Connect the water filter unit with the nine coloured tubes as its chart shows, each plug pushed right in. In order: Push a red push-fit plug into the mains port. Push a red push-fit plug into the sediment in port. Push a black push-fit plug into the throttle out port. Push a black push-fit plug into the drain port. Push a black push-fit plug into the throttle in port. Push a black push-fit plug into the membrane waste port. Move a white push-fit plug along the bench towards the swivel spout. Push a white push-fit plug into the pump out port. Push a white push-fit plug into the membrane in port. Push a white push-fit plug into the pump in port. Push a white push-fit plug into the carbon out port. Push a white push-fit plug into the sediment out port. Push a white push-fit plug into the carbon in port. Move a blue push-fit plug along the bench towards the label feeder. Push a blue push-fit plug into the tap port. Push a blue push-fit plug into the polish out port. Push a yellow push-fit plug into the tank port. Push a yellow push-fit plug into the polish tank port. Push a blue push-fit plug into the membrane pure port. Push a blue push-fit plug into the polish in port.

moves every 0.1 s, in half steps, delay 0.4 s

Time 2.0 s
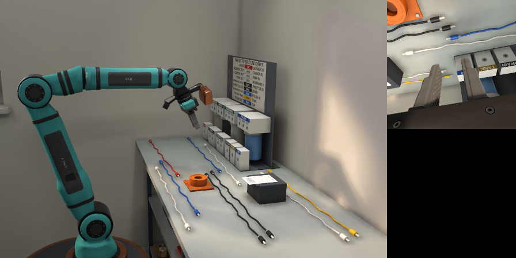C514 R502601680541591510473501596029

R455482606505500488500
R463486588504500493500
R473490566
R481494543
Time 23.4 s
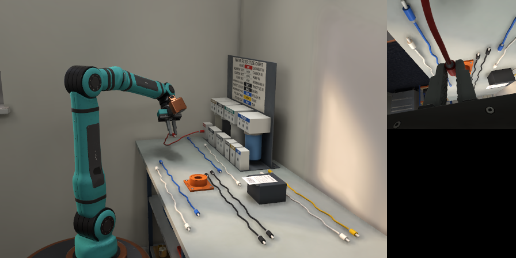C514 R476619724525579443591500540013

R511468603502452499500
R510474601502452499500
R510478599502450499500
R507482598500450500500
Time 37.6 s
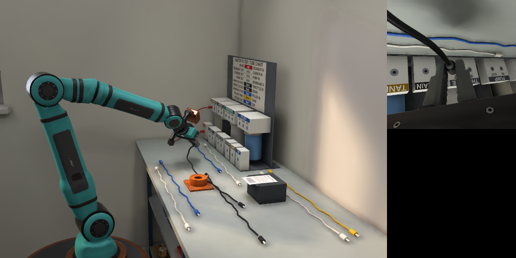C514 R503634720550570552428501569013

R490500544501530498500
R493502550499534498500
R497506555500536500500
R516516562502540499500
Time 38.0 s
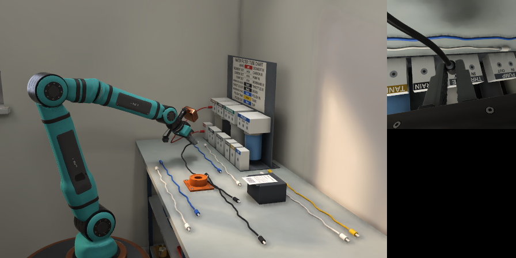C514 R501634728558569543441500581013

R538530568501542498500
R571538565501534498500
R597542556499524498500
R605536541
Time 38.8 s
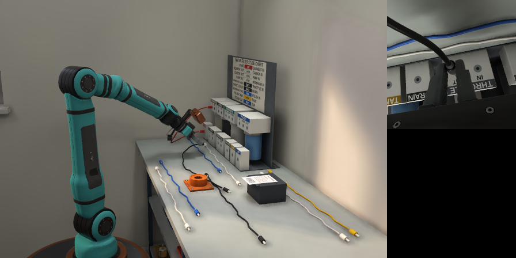C514 R514642747570569519474501596013

hold
hold
hold
hold
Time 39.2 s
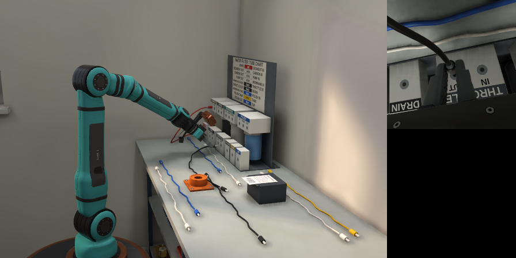C514 R525645750570569518474501597013

hold
hold
R499496496
hold
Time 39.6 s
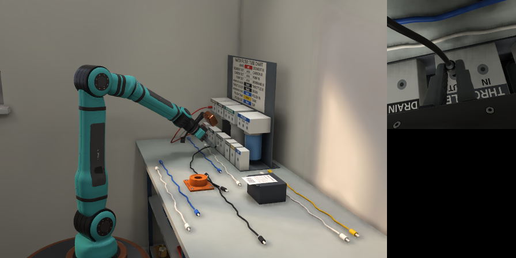C514 R526645750570569518474501597013

hold
hold
hold
hold
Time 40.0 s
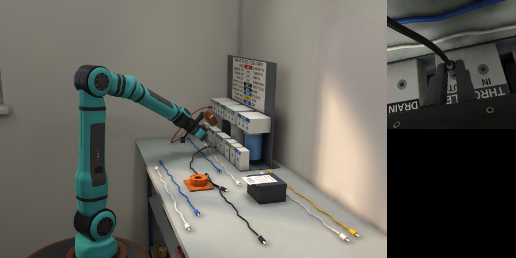C514 R526645750570569518474501597013

R506496498500502500500
R513494501
R515494502500504500500
R515494502
R513496502
R515498502
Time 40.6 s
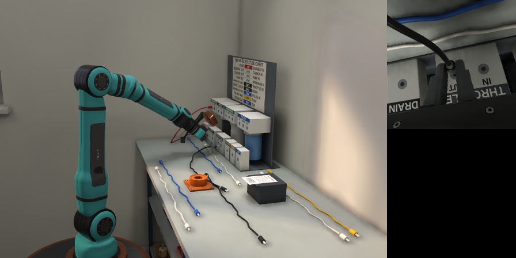C514 R527645750570569518474501597013

R515498502
R519498501
R521498502502500499500
R521498502
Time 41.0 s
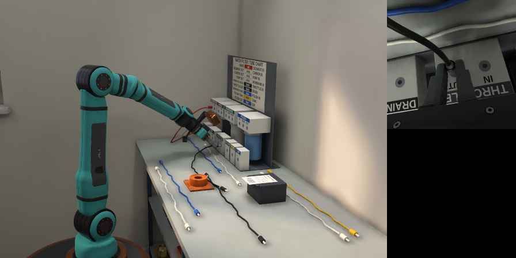C514 R529644751571569517476501597013

R520498503
R520498503
R515498502
hold
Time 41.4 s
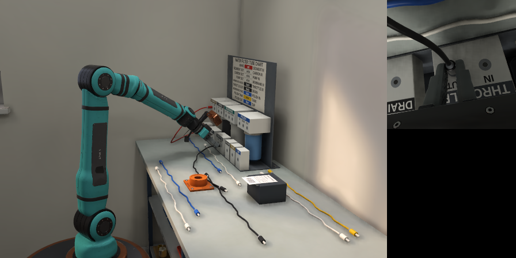C514 R531644751570569518475500597013

hold
R506498500
R501498498501500496516
hold
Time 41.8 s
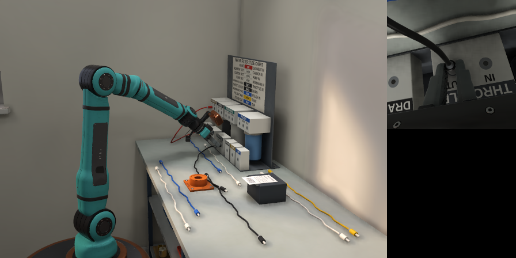C514 R532644752570570517475500597013

hold
R495494497
R495490497
R486476494
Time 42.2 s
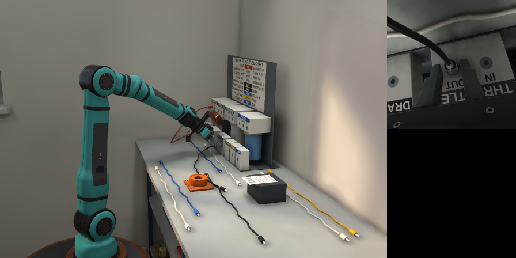C514 R533645752570569517476500597029

R473456485501502502500
R450436464501506502500
R434430442499512504500
R430442414498520507500
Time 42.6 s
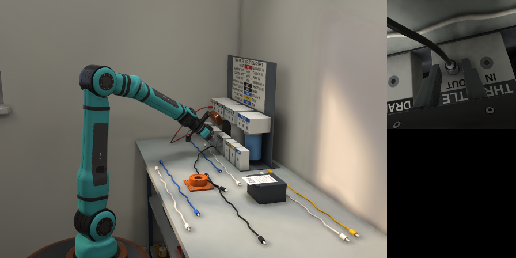C514 R533644751571569518476500597029

R438458391499528511500
R456476373499536513500
R474484364500540515500
R487490360499542517500
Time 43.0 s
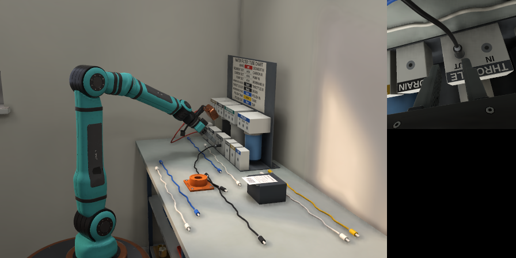C514 R523633743570570513481500598029

R497492359499544517500
R504496360501546516500
R506500359502546516500
R508504359502544516500
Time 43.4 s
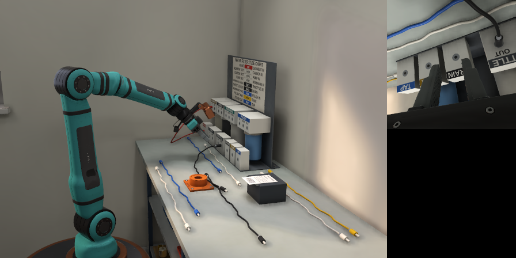C514 R518630722566575499502499600029

R509504358502544516500
R509504358504544515500
R509506358506544513500
R510508360506542513500
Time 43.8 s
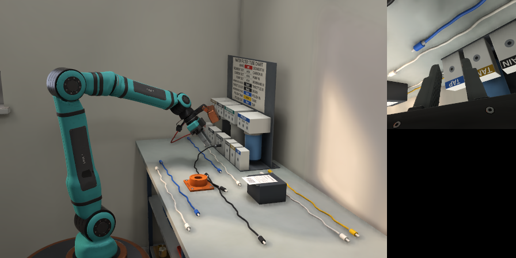C514 R519630698556581485528499596029

R512508359506540513500
R512508361506540513500
R512510361507540510500
R512512361507540510500
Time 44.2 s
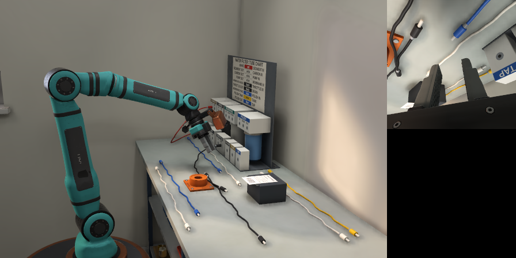C514 R521631675544586476550499586029

R514512365507538509500
R513516378506532507500
R510522397505526505500
R508528427503518503500
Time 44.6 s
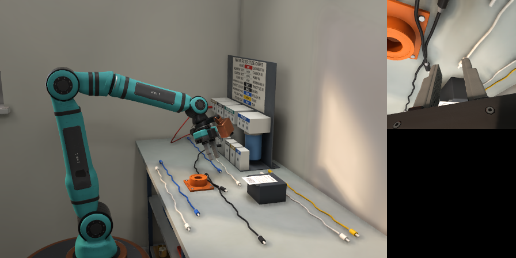C514 R523633652531590471568499573029

R504530455
R502522479
R499512490498502501500
hold
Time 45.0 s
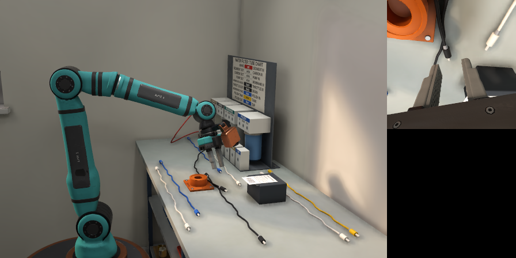C514 R526636634523593471579499561029

hold
hold
hold
hold
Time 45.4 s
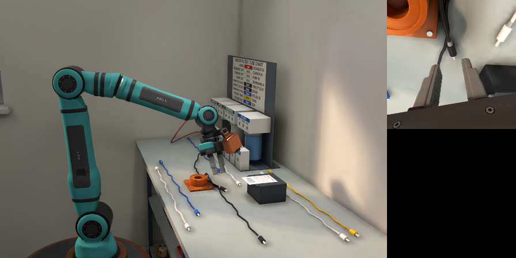C514 R526640631522593470581500559029

hold
R499498502
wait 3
R499504498495500495500
R499512498487500489500
R503518497479500483500
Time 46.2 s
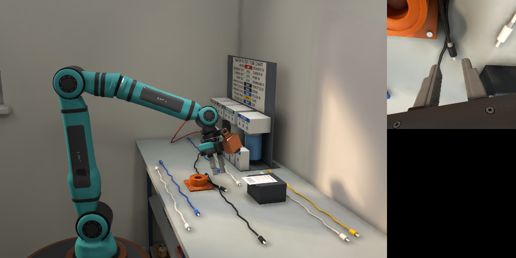C514 R526640632522593470581500559029

R505520496471498479500
R509524495466498476500
R513530494468498476500
R514538492476498482500
R514540490487498489500
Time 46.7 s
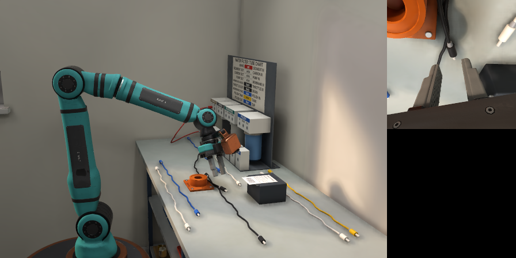C514 R527642631528588462581500559029

R509536489
R506526492
R506514498
R509504504
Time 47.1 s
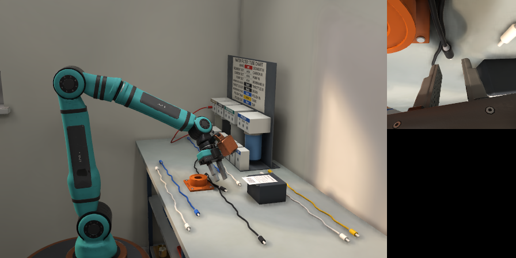C514 R529648630538577449580500560029

R513500509
R513500511
R509504508
R503508503
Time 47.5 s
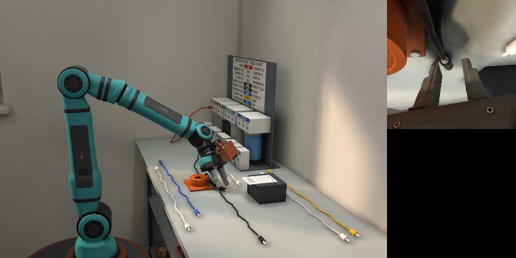C514 R531652629539576448580500560029

R500508500
hold
hold
R498500501499500498471
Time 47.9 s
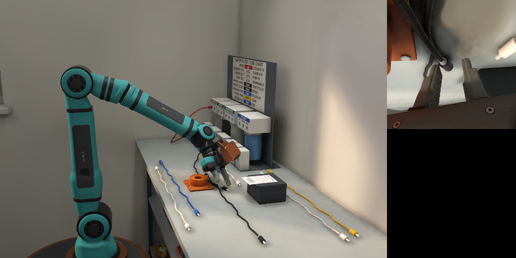C514 R533653631539576448580500560029

hold
hold
hold
hold
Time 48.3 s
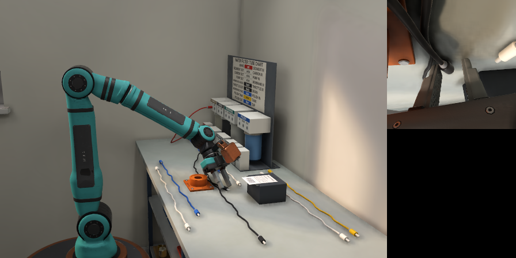C514 R533654631539576448580500560029

hold
R497476503
R494450510500498500500
R488420530500490500500
R478406554500480500500
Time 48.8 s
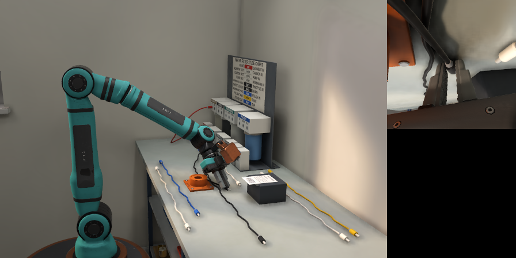C514 R533654631540575447580500560013

R468410584499470498500
R461424603499462498500
R457442618499456498500
R455454625499454498500
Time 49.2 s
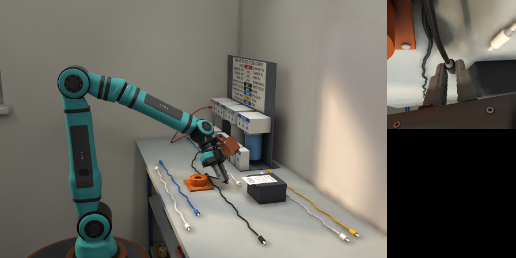C514 R531644635542575449577500564013

R451464628499452498500
R452470630501452498500
R452476630501452498500
R454480632502452499500
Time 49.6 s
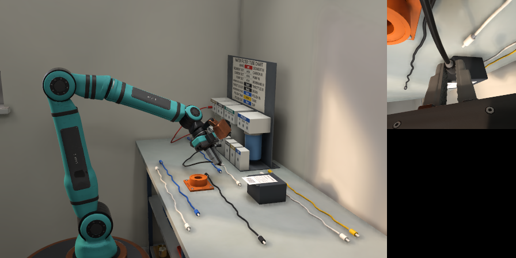C514 R524632653554574459560500580013

R454484632502452499500
R456490631501450498500
R460496630501450498500
R464500631501450498500
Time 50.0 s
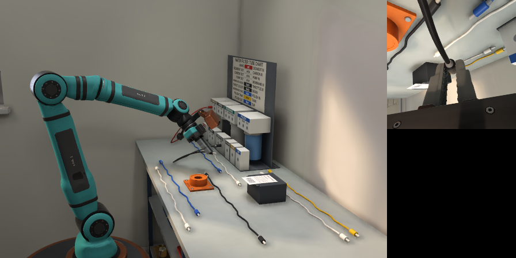C514 R516628675564573475536500593013

R473510630502452499500
R485520629502452499500
R513542617502458499500
R543558600503464497500
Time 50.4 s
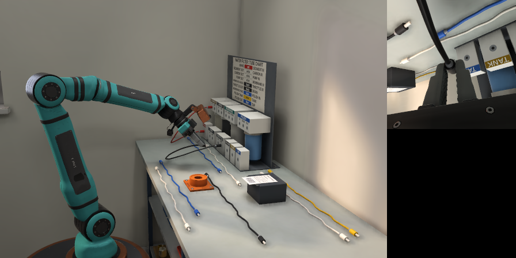C514 R509627697569572494509500600013

R576568576504476499500
R596566554502486499500
R600554536
R592538524
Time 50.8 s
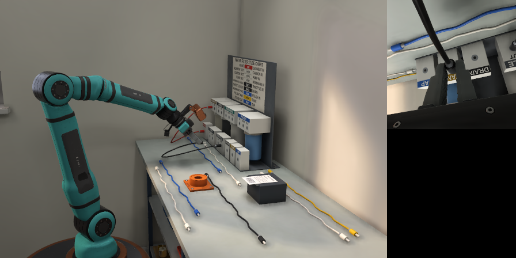C514 R510632717569571511484500599013

R571522515501498498500
R550510509
R528504504
R513500501500500500500
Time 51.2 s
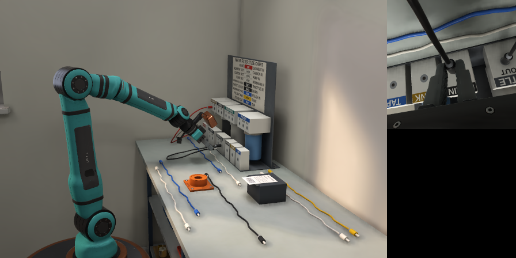C514 R526642725568572516478499598013

hold
hold
hold
hold
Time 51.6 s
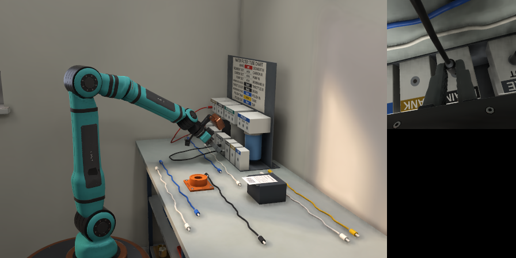C514 R533644727568571517477499597013

hold
R502498501
R507498502500498500500
R509498504
R511498501
R511498503
R513498502
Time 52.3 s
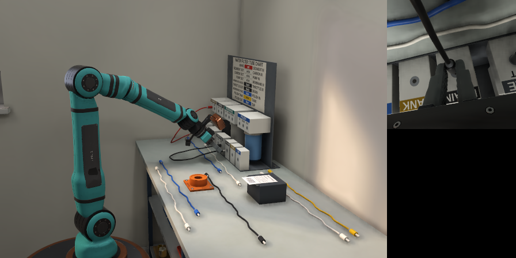C514 R533644727568571517477499597013

R516498504
R518498503
R520498505
R520498505
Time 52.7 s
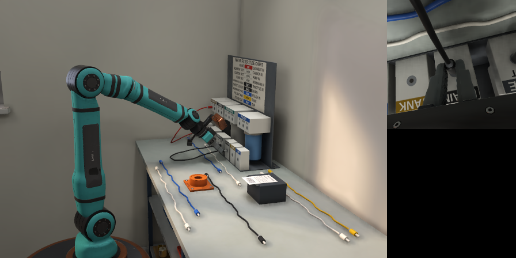C514 R535644728568571517476499597013

R518498503
R518498505
hold
R511498503
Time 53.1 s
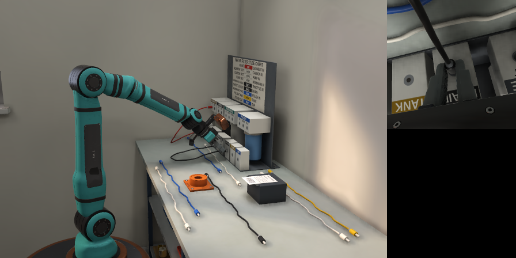C514 R538644728568572517477499597013

hold
hold
R504498501
R502498499501500498516
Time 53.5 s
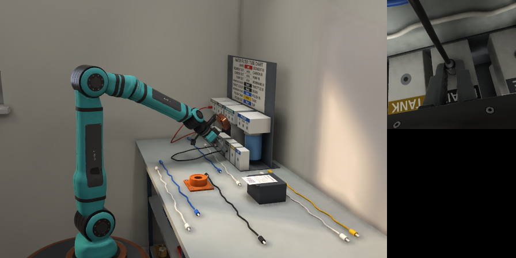C514 R539644728567572516477500597013

R500498500
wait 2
R495492497
R486474494
R474452491500498500500
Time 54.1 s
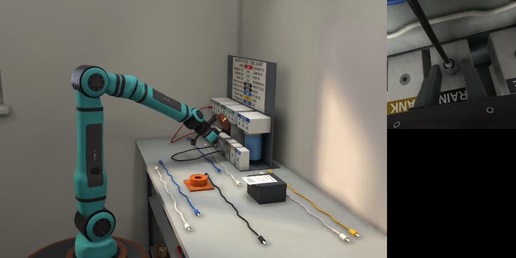C514 R539644729568572517477499597029

R453426482501492502500
R436410472499486504500
R427408463496476509500
R429414454495468512500
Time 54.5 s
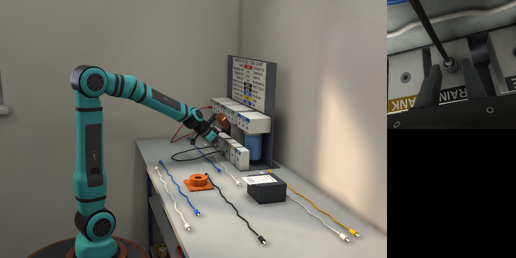C514 R538641728568571517476499597029

R443430452494460514500
R455442452494458514500
R470456454492456515500
R479464456492456515500
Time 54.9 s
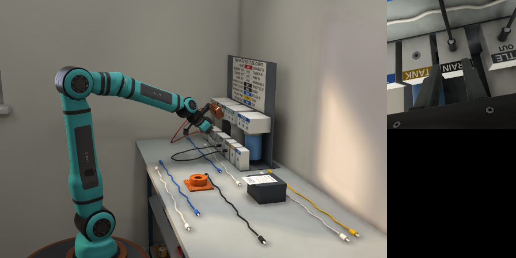C514 R527627722563575523465500594029

R487472454490456515500
R491476453489456513500
R492482450489456513500
R493484448489456512500
